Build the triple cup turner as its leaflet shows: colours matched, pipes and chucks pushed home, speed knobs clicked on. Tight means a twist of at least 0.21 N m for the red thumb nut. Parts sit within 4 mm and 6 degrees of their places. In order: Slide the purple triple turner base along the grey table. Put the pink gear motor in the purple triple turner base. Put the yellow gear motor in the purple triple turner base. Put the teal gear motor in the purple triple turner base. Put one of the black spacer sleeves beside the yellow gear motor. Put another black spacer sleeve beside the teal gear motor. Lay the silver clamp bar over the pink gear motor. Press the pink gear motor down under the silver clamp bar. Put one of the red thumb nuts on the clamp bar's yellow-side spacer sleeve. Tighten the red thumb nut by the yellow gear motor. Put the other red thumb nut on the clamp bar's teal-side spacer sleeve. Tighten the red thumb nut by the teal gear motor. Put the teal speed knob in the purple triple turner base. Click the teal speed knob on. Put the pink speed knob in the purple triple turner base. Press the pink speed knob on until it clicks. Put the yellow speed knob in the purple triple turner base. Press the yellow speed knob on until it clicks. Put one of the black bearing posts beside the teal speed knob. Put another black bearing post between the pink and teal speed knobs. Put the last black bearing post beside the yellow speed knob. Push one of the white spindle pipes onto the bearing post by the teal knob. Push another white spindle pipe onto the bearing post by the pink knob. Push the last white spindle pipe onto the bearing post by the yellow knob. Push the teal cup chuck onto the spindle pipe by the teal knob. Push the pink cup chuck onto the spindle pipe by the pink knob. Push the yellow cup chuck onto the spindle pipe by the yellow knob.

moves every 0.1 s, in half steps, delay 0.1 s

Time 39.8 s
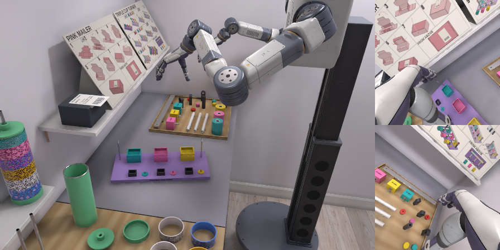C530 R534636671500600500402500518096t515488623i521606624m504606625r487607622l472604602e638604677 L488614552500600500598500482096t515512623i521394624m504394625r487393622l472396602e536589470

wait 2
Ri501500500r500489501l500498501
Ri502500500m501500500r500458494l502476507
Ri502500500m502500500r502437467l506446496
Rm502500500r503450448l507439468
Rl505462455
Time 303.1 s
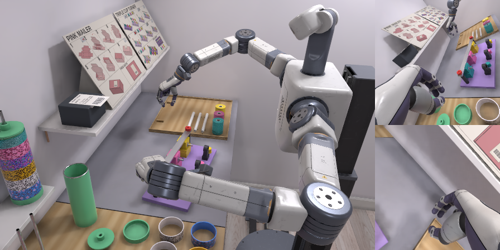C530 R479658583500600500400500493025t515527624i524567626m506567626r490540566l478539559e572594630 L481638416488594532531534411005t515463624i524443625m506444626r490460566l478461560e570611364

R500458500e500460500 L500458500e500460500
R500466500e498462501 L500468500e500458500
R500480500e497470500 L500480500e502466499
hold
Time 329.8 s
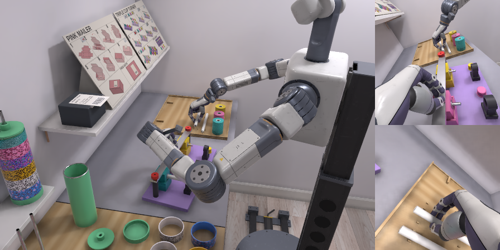C530 R516699614500600500402500519010t515534624i524559625m507560625r490541557l479540552e616633634 L489681519534593517500518402004t515462624i524444626m506443625r490459566l479461559e515642421

hold
hold
R494506501t503520493r500501499l500501499
hold
hold
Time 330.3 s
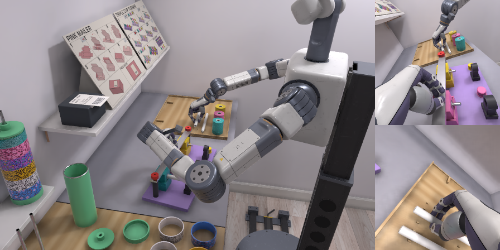C530 R515699614500600500402500519010t515534624i524559625m507559625r490542556l478541551e616633634 L489681519534593517500519402004t515462624i524444626m506443625r490459566l479461559e515642421

R494504501 Lt491512502
Lm501494503
hold
R496496495500498500500
R499484487500496500500
R507476463500488500500 Lm500495503
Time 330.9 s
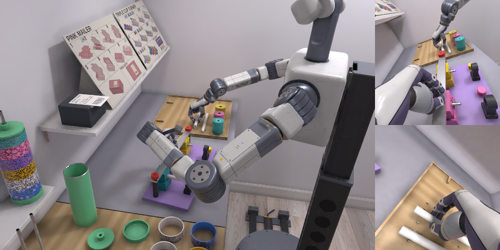C530 R516699614500600500402500518010t516534624i524559625m507559625r490542556l478542551e617633634 L489681519534593517500518402003t516462624i524444626m507443625r490459566l479461559e515642421

R520478431500476497500e505488506
R530484396498466496500e504490505
R537486376497460498500e499496502
R541484364497456498500e494502498
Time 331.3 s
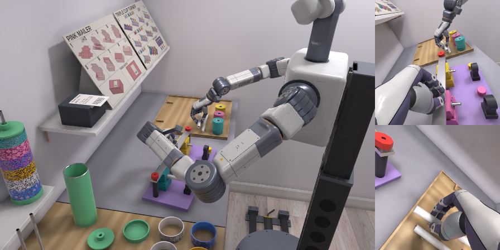C530 R520694600501600499400501502010t516534624i524559625m507559625r490542556l478542551e617631635 L489681519534593517500518402003t516462624i524444626m506443625r490459566l479461559e515642421

R542484363497456498500e485504497 Lt491512502
R542484363497456498500
R540484361497454498500 Lt492513502m500496503
R541484360498454496500
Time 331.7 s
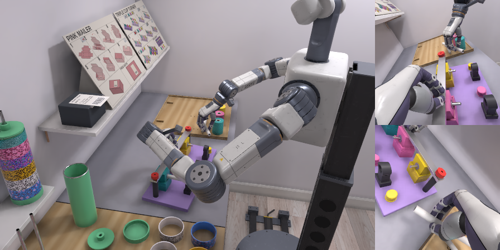C530 R529691574501600498403501474010t516534624i524559625m507559625r490542556l478542551e614633634 L489681519534593517500518402003t516462624i524444626m506443626r490459566l479461559e515642421

R540482361498456496500
R542484363497456498500
R542482363495456497500
R542482363495454497500
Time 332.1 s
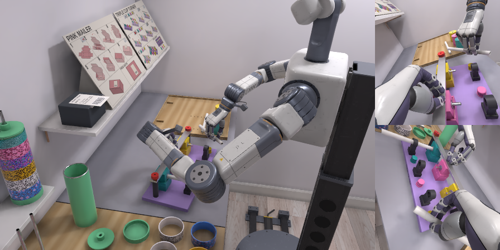C530 R538687547503600498415501447010t516534624i524559625m507559625r490542556l478542551e603637628 L489681519534593517500518402003t515462624i524444626m506443626r490459566l479461559e515642421

R540482361497456498500e412520447
R539484363497456498500
R540482361497456498500
R542486363497454498500 Lt493513502
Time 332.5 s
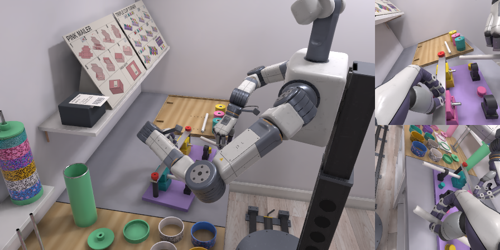C530 R547684521505600497434501425010t516534624i524559625m507559625r490542556l478542551e586641617 L489681519534593517499518402003t515462624i524444626m506443626r490459566l479461559e515642421

R541490364497454498500
R533516388497454498500
R517554428497458498500 Lm500496502
R498572472497468498500
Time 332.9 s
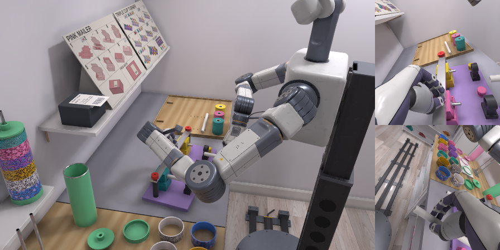C530 R554684498507600498459501409010t516534624i524559625m507559625r490542556l478542551e573645602 L489681519534593517499518402003t516462624i524444626m506443626r490459566l479461559e515642421

R481556499497482498500
R474526509498492499500
R480510508
R489504505 Lm500497502
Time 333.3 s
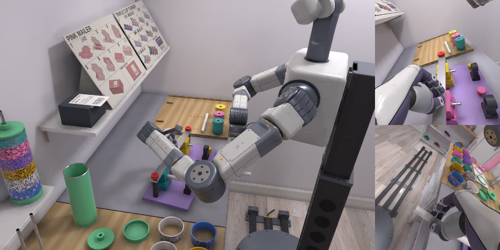C530 R553692496508600498471500404010t516534624i524559625m507559625r490542556l478542551e573646601 L489681519534593517499518402003t516462624i524444626m506443625r490459566l479461559e515642421

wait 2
Lt494513502
hold
R494500501
hold
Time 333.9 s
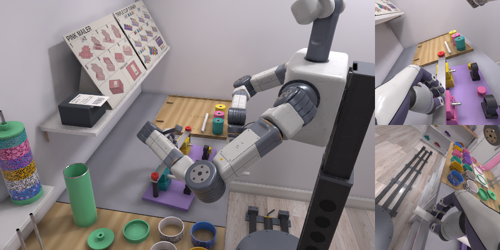C530 R552692496508600498470500404010t516534624i524559625m507559625r490542556l478542551e573646601 L489681519534593517499518402003t516462624i524444626m506443625r490459566l479461559e515642421

Lt494513503
Lm500498502
hold
Lt494514502
hold
R496502502503504507500
R497502500503508512500 Lt494514502
R499500502505508513500 Lt494514502
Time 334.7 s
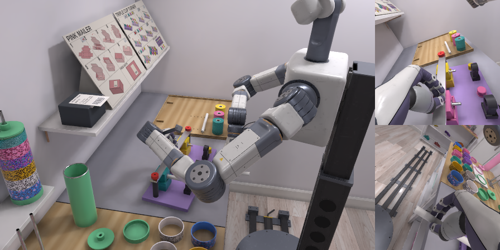C530 R552692497506600498469500405010t516534624i524559625m507559625r490542556l478542551e573646601 L489681519534593517499518402003t516462624i524444626m506443626r490459566l479461559e515642421

R497500500505508513500 Lm499498501
hold
hold
hold
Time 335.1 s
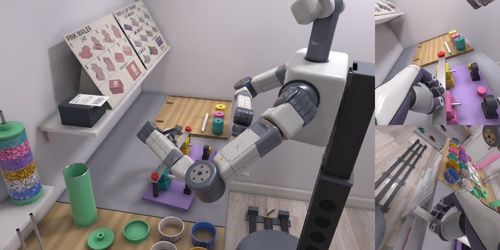C530 R552692497498600501465500406010t516534624i524559625m507559625r490542556l478542551e574648600 L489681519534593517499518402003t516462624i524444626m506443625r490459566l479461559e515642421

hold
R487502505
R479502509e493486507 Lm500499501
R473502510
R474502509
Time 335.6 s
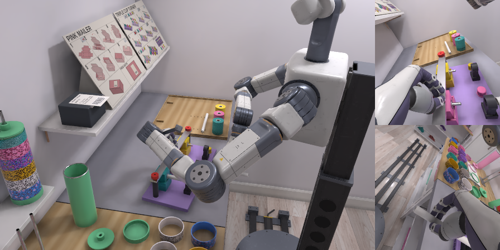C530 R551692497498600501465500406010t516534624i524559625m507559625r490542556l478542551e573646601 L489681519534593517499518402003t516462624i524444626m506443625r490459566l479461559e515642421

Lm501499501
R488500503
hold
R489502505500500500500 Lt494515502
hold
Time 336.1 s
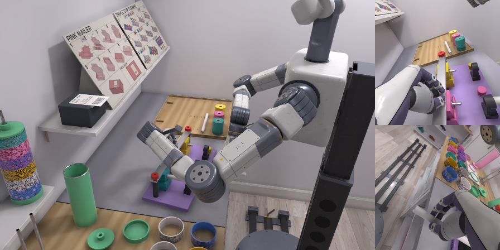C530 R549692498499600501466500406010t516534625i525559625m507559625r490542556l478542551e573645602 L488681519534593517500518402003t516462624i524444626m507443625r490459566l479461559e515642421

hold
Rt503531486i496483493m498484492l500500501 Lt493514503m500500502
R488502503t506544474i495475488m498478487
R477502508t506545473i495475487m499477486r499501500 Lm499499502
R462502512i496474487l501500500 Lm499499501
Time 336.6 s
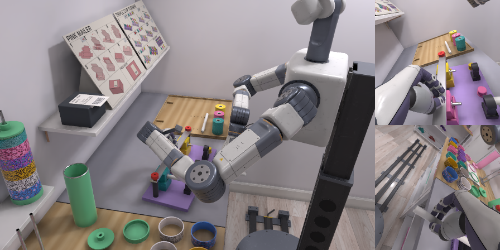C530 R549692498499600500466500406009t516535624i523559625m505559625r490542556l478542551e573645602 L488681519533593517500518402003t516462624i524444626m507444626r490459566l479461559e515642421

R447502519m499477486 Lt493514502
R439502523t506545472i497475488m499478487
R431504527502502501500
R431504527
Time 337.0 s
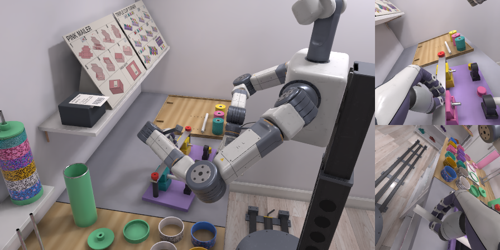C530 R544692499499600500467500406008t518536624i522559625m507559625r490543556l478542551e571643602 L489681519533593517500518402003t515462624i524444626m506443626r490459566l479461559e515642421

R435504525
R442502523
R454502519 Lm501500501
hold
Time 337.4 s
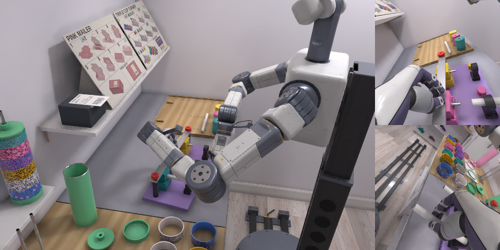C530 R537692502500600500467500406008t518536624i522560625m508559625r490543556l478542551e570641602 L489681519533593517500518402003t515462624i524444626m506443626r490459566l479461559e515642421

R473502513 Lt494515502
hold
Lm500499500
R474504516500502500500 Lm500499500
R469504520500496500500 Lt495515502
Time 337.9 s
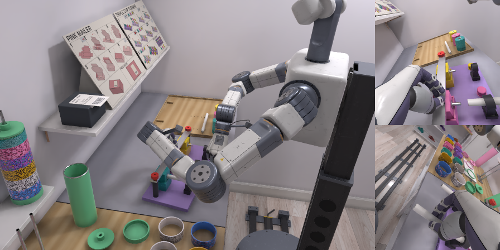C530 R536692502500600500467500406008t518536624i522560625m508559625r490543556l478542551e570640603 L489681519533593517500518402003t515462624i524444626m507444625r490459566l479461559e515642421

R463504525500494500500
R458502524
R460502521502498501500 Lm499500501
hold
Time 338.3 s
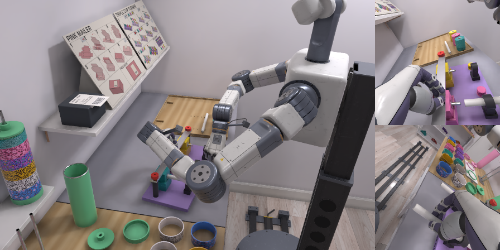C530 R534692504501600499471500404008t518536624i522560626m508559625r490543556l478542551e569639603 L489681519533593517500518402003t515462623i524444626m507443625r490459566l479461559e515642421

R473504513502502501500
R476504513 Lm500500501
hold
R476504513
R470504515 Lm500500501
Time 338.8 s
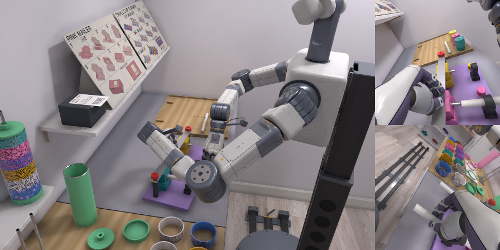C530 R533692504501600499472500404008t518536624i522560626m508559625r490543556l478542551e569638603 L489681519533593517499518402003t515462623i524444626m506444625r490459566l479461559e515642421

R461504516
R454504519 Lt496515503
R452504520
R453504521
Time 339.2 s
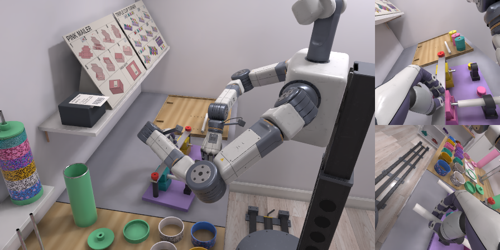C530 R530692505501600499472500404008t519536624i522560626m508559625r490543556l478542551e569638603 L489681519533593517499518402003t515462624i524444626m506444625r490459566l479461559e515642421

R456504520 Lt496514503
R463504518
hold
hold
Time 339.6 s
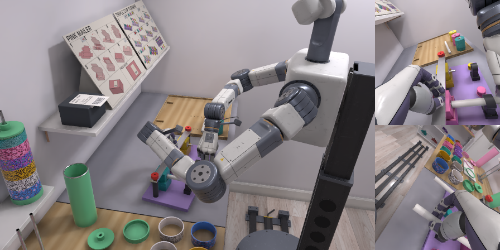C530 R527692506501600500472500404008t519536624i522560626m508559625r490543556l478542551e568638603 L489681519533593517499518402003t515462624i524444626m506444625r490459566l479461559e515642421

hold
R479502509t501527488i499485494m498487494
R485502507500502500500t500503500i500499500m500499500 Lt496514503
R489502505500500500500t500498500i500502500m500502500
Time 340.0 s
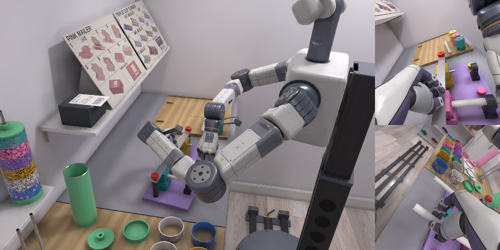C530 R527692506501600500472500404010t519535624i522561626m508560625r490543556l478542551e568638603 L489681519533593517499518402003t515462624i524444626m506444625r490459566l479461559e515642421

R495502504t499497500i499504500m500503500
R497502500t498493499i499506499m500506499r500499502l500499501
R500500500t497493499i501506499m499506499
R497484500t497495500i501502500m499503500r500498506l501498505e493484503
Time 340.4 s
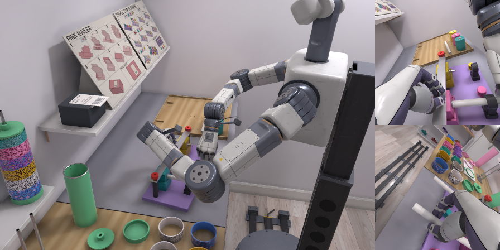C530 R527692507501600500472500404022t518529624i522567625m508566625r490542558l478541552e568638603 L489681519534593517499518402003t516462624i524444626m506444625r490459566l479461559e515642421

R496464502500502497500t497499500i502499500m499500500r500499504l500499503
R495438514500514497500t498500501l500499503
R496428534500528497500m499499500r500500502l500500502
R494450577500542500500
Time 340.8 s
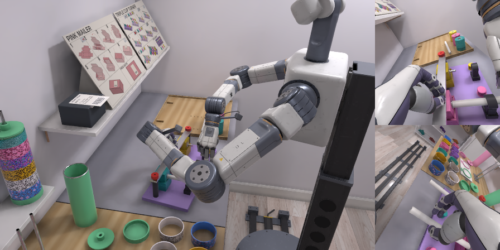C530 R527682509502600499464500407024t515527624i524566625m507566625r490541562l478539556e568632606 L489681519534593517499518402003t516462624i524444626m506444625r490459566l479461559e515642421

R492486617500550500500r500500502l501500502
R493512645500554500500r500500502
R492518649500554500500r500500502l500500502 Lt494514503
R492518649501556498500l500500502 Lt494514502
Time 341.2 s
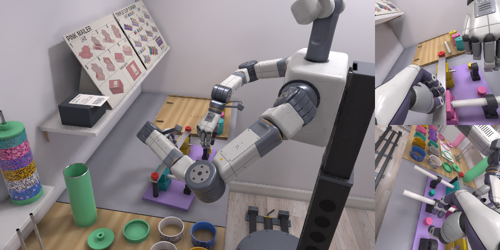C530 R527680533501600499435499424024t515527625i524566625m506566625r490541565l478539558e585631622 L489681519534593517499518402003t516462624i524444626m506444625r490459566l479461559e515642421

R493518647501556498500r500499501e602486563
R493516647501554498500 Lt494515502
R492516649503554500500
R492516649501554498500
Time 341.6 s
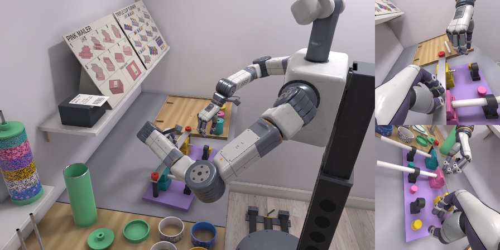C530 R526683561501600499413500452024t515527625i524566625m506566625r490540566l478539560e604629633 L489681519534593517499518402003t516462624i524444626m506444625r490459566l479461559e515642421

R494518646500556500500
R493518647500556500500 Lt493514502m499499501
R493518647503556500500
R490516648503554500500e552480513
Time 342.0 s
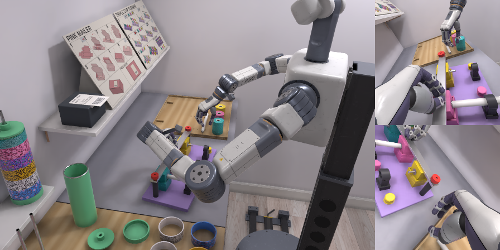C530 R526686588500600499401500486024t515527625i524566625m506566625r490540566l478539560e619626637 L489681519534593517499518402003t516462624i524444626m506444625r490459566l479461559e515642421

R492518642501552498500
R491532619500544500500 Lm500498501
R494548587500532500500
R495554545503518500500
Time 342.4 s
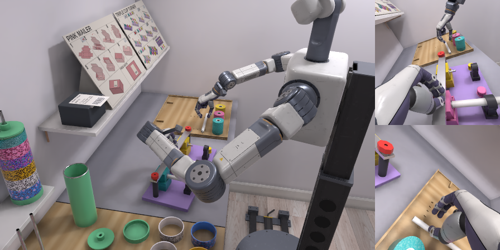C530 R525691611500600499401500515024t515527625i524566625m506566625r490540566l478539560e625625638 L489681519534593517499518402003t516462624i524444626m506444625r490459566l479461559e515642421

R494546518 Lm501499502
R494530501
hold
Lm500498502
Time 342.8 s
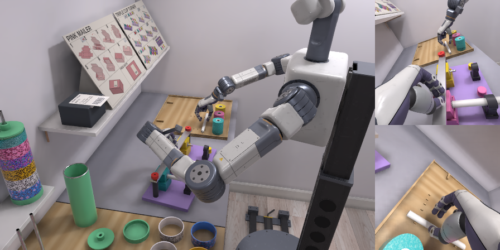C530 R525697613500600500402500518024t515527625i524566625m506566625r490540566l478539560e625628637 L488681519534593517500518402003t516462624i524444626m507444625r490459566l479461559e515642421

hold
hold
R496514499
R494528498 Lm500497502
R496544499498500499500
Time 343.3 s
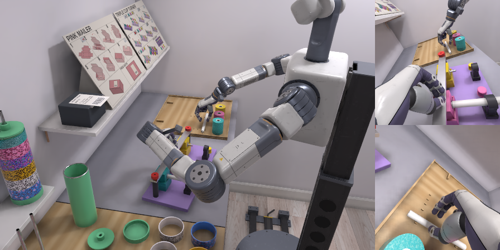C530 R525699613500600500402500518024t515527625i524566625m506566625r490540566l478539560e624629637 L489681519534593517500518402003t516462624i524444626m506444625r490459566l479461559e515642421

R496548499 Lt493513503
R497544500
R496532499 Lm500497502
R496520499 Lt492514502
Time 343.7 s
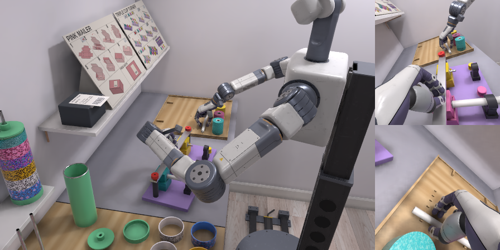C530 R525706612500600500402500518024t515527625i524566625m506566625r490540566l478539560e623632635 L488681519534593517500518402002t516461625i524444626m506444626r490459566l479461559e515642421

hold
R496504502
Lm500497501
Rt500501499
Rt500506499i500496500m500496500 Lt492515502
Rt500505500
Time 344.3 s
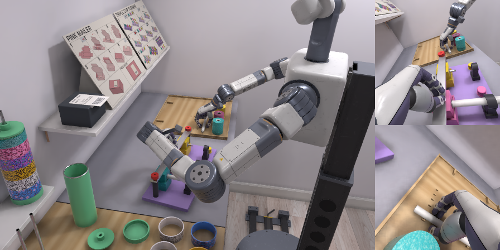C530 R526707612500600500402500518021t515529624i524565625m506565625r490540566l478539560e623632635 L488681519534593517500518402002t516461624i524444626m506443625r490459566l479461559e515642421

Ri500496500m500496500 Lt492516502
Rt500503500i500495500m500496500 Lm500498501
Rt500504500m500496500 Lt492517501
Rt500503500i500495500m500496500
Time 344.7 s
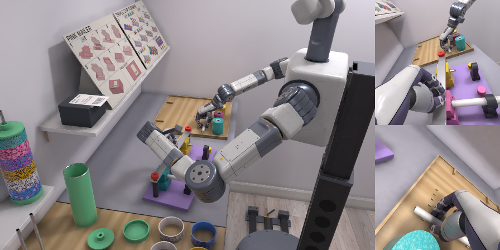C530 R526707613500600500402500518013t515532625i524560626m506560625r490540566l478539560e623632635 L489681519534593517500518402003t516461624i524444626m506443625r490459566l479461559e515642421

Rt500505498i500498499m500499499 Lm499499502
Rt501512496i499495498m500496498r500501498l501500498
Rt501519493i498492496m500493496r500500497 Lt492515503
Rt502519493i498491496m500492496l501500497
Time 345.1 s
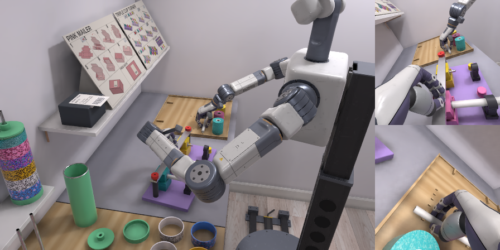C530 R526707613500600500402500518011t515534624i524559625m506560625r490540564l479539558e623632635 L489681520534593517499518402004t515464623i524444626m506445625r490459566l479461559e515642421

R494494501t502519493i498490496m499491496r500500497 Lt493513503m500496503
R494478501i498490497r500500497l501500497 Lm501496502
R494466501
R494462501t502518494r500500497l500500498 Lt492513502
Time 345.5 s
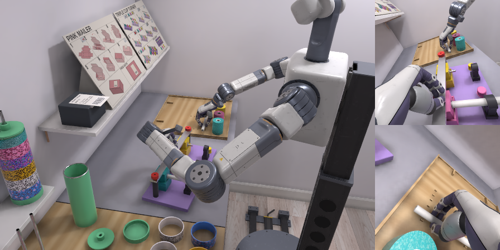C530 R525703613500600500402500518010t515534624i523559625m506559625r490540561l479539555e624631636 L489681519534593517500518402003t516462624i524444626m506444625r490459566l479461559e515642421

R496472499l500500498
hold
Rr500501498l500501498
hold
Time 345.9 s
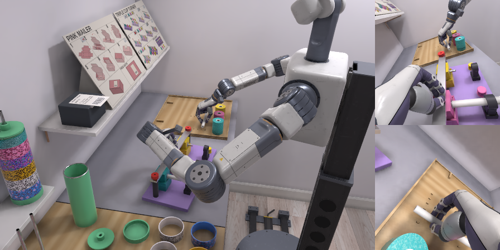C530 R525699613500600500402500518010t515534624i523559625m506559625r490541558l478540552e624629636 L489681519534593517500518402003t516462624i524444626m506444625r490459566l479461559e515642421

Lm500497503
R494500501r500501499l500501499e498492503
R494482501
R496458499
R496424499500498500500r500501499l500501499
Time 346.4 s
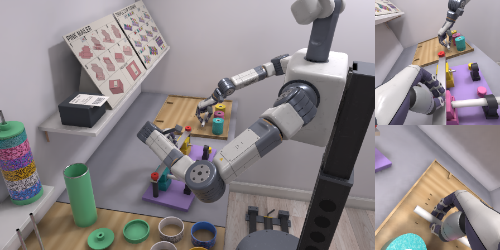C530 R525696613500600500402500518010t515534624i523559625m506559625r490541557l478541552e624627637 L489681519534593517500518402003t516463624i524444626m506444625r490459566l479461559e515642421

R498404489500494500500
R509418453500476500500 Lm500496503
R523452406500458497500
R534498374500442497500 Lt492512503m500495503
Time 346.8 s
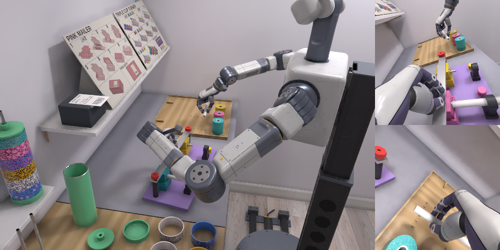C530 R528681605500600500400500505010t515534624i523559625m506559625r490542556l478542551e626622639 L489681519534593517500518402003t516463624i524444626m506444625r490459566l479461559e515642421

R536524364501438498500e485510497
R541540360500436500500e477518494 Lt492512502
R544538359498436499500 Lm501496502
R550534361498436499500
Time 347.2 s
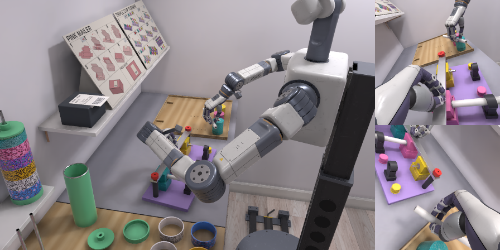C530 R536686578500600500407500464010t515534624i523559625m506559625r490542556l478542551e623625638 L489681519534593517500518402003t516461625i524444626m506444626r490459566l479461559e515642421

R555530365498436499500 Lt492514502
R561524367498438499500 Lt492514502
R565520367498438499500 Lm500496502
R570516368500440500500e440532474
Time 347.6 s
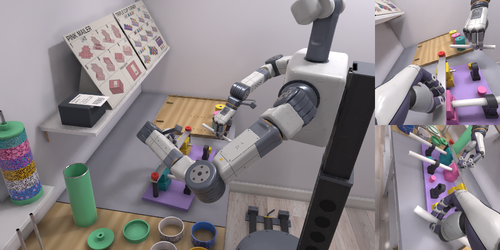C530 R548690553500600500429500430010t515534624i523559625m506559625r490542556l478542551e615631635 L488681519534593517500518402003t516461624i524444626m507444625r490459566l479461559e515642421

R570514371500440500500
R567512383500446500500 Lt492515502
R555510399500452497500 Lm500496502
R529508432500466497500
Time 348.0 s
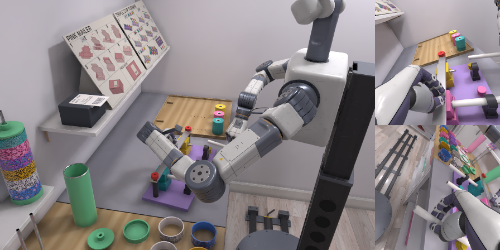C530 R562692530500600501458500409010t515534624i523559625m506559625r490542556l478542551e602638628 L488681519534593517500518402003t516461624i524444626m507443625r490459566l479461559e515642421

R503504461498478499500
Rt501518494r499501500
R490502497 Lt492516502
hold
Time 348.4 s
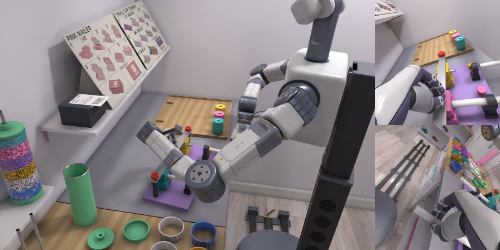C530 R563693525500600500467500406010t515534624i523559625m506559625r490543556l478542551e597639625 L489681519534593517500518402003t516461624i524444626m506443625r490459566l479461559e515642421

R494500501
Lt492516502
R490500503
R482500504
R475498507
R474498506
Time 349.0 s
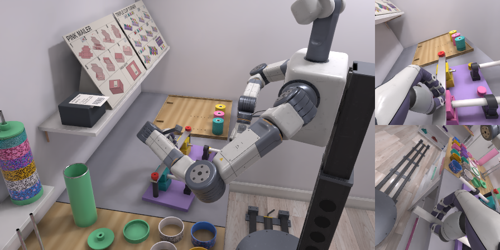C530 R561692525500600500467500406010t515534624i523559625m506559625r490543556l478542551e596638625 L489681519534593517500518402003t516462624i524444626m506444625r490459566l479461559e515642421

R478500507
Lm500496503
hold
Lt492516502
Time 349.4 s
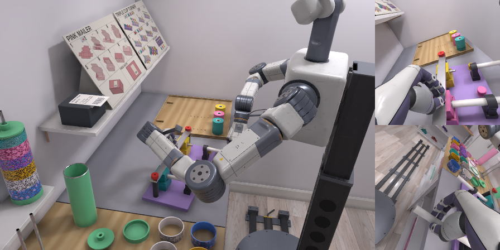C530 R559692526500600500467500406010t515534624i523559625m506559625r490543556l478542551e595637625 L489681519534593517500518402003t516462624i524444626m506444625r490459566l479461559e515642421

hold
Rt501523491i498488495m500490495
Rt504537481i497480491m499483491r500500501l501499501 Lt492515502
R488502503t505543474i496476488m499479488 Lm500495503
R477502508t505544474m500478488r500501500
R463502513r500500499l500500499
